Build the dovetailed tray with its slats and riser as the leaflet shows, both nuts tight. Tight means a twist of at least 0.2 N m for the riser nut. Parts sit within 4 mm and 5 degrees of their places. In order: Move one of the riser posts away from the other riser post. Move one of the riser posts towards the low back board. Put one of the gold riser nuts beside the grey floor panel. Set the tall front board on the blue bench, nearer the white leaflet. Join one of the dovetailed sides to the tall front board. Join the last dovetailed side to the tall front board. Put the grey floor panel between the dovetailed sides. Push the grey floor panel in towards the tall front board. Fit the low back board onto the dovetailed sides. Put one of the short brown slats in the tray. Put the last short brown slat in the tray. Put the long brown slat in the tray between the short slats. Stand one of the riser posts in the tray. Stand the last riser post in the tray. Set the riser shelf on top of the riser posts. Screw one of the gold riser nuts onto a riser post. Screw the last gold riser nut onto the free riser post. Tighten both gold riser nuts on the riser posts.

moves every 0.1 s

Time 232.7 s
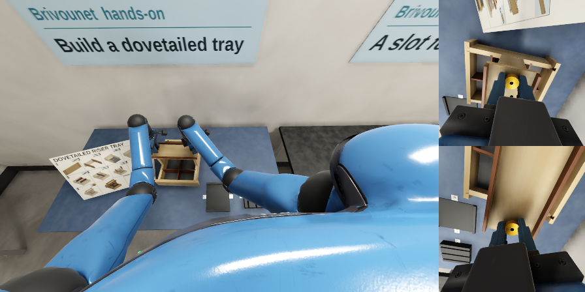C557 R470678360500600500467500594024e522635301 L416678361499600501511499599026e437631285

R500501499499558500500 L500500499499558500500
R500501499499558500500 L500500499499558500500
R500501499500558500500 L500500499499558500500
R500501498500558500500 L500500499500557500500
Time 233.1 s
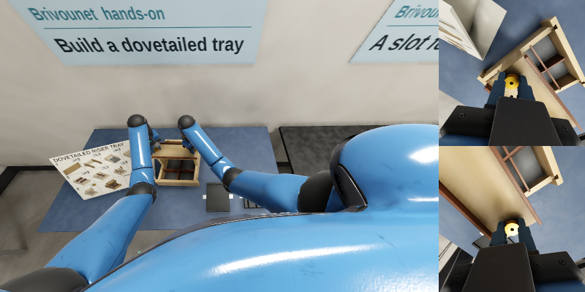C557 R470678360500600500543500590024e522635301 L416678361500600501578500563026e437631285

R500501498499558500500 L500500499500557500500
R500501499499558500500 L500500499500558501500
R500501499499558500500 L500500499500558500500
R500501498500558500500 L500500499499558500500
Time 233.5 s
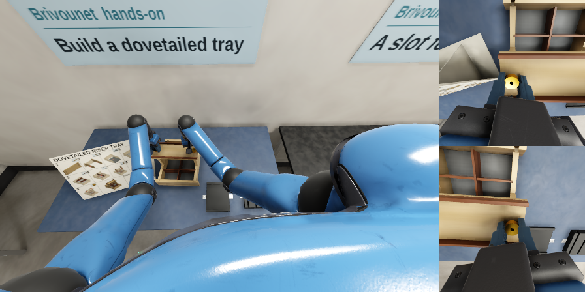C557 R470678361500600500599500512024e522635301 L416678361500600501595500469026e437631284

R500501498500558500500 L500500499499558500500
R500501499499558501500 L500500499500558500500
R500501499499557501500 L500500499500558500500
R499501498500557500500 L500500499500558500500
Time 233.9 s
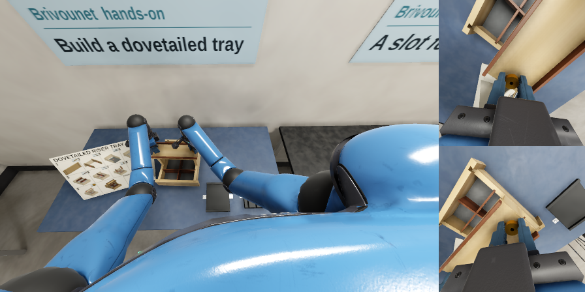C557 R470678360500600500572500431024e522636301 L416678361501600501535501406026e437631285

R499501498500558500500 L500500499499558500500
R500501499500558501500 L500500499499558500500
R500501499500558501500 L500500499499558500500
R499501499499558500500 L500500499500557500500
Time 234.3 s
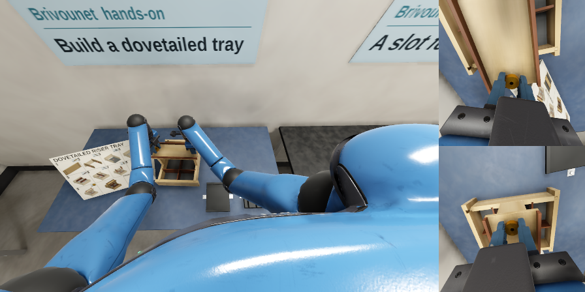C557 R470678360500600501491501400024e522636301 L416678361501600500449500414026e436630285

R499501499500554500514 L500500499500553500514
R500501499500533500510 L500500499500533500509
R500501499 L500500499500511500500
L500500499500502500500
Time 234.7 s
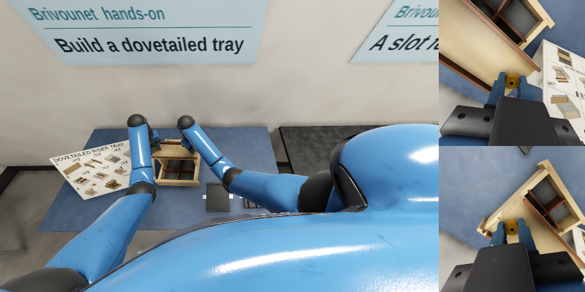C557 R470678360501600500443501418024e521635301 L416678361501600500413500450026e437630285

hold
hold
R500499500500496501500 L500499500500495500500
R500499500500476501500 L500499500500475500500
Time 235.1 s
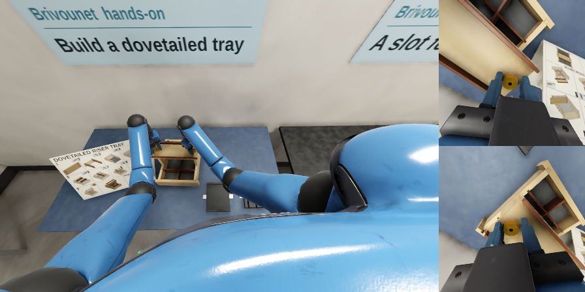C557 R470678360500600500445500417034e522636301 L416678361501600500414500448035e437630285

R500500500500453500500 L500499500500454500500
R500500500500444500500 L500500500500444500500
R500499500500443500500 L500500500500442500500
R500499500500442500500 L500500500500442500500
